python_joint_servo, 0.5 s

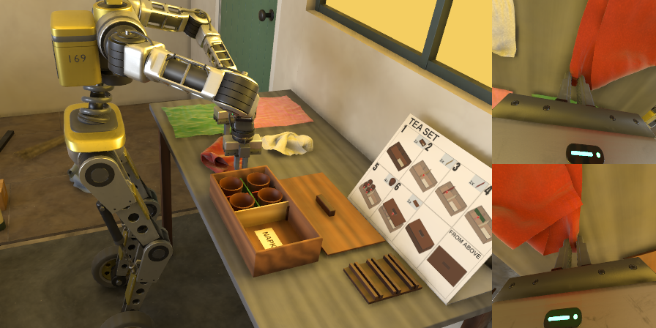R joints 85 48 -122 110 -108 58 -14, 365 -213 13, 0 0 -100, 99 -13 0, 11. L joints 78 9 -111 86 78 -67 -4, 396 -5 13, 1 0 -100, -100 -8 -1, 12. Torso joints 435. Base. Camera -58 -1337 803, 31 79 -53, 94 -33 7
right.servo_j([1.480, 0.832, -2.132, 1.925, -1.881, 1.017, -0.237])
right.gripper.move(0.011)
left.servo_j([1.359, 0.163, -1.940, 1.509, 1.365, -1.161, -0.064])
left.gripper.move(0.012)
torso.move(0.435)
base.move(0.000, 0.000, 0.000)

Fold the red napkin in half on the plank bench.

right.servo_j([1.472, 0.836, -2.137, 1.942, -1.905, 1.014, -0.216])
right.gripper.move(0.009)
left.servo_j([1.354, 0.164, -1.940, 1.513, 1.368, -1.162, -0.061])
left.gripper.move(0.009)
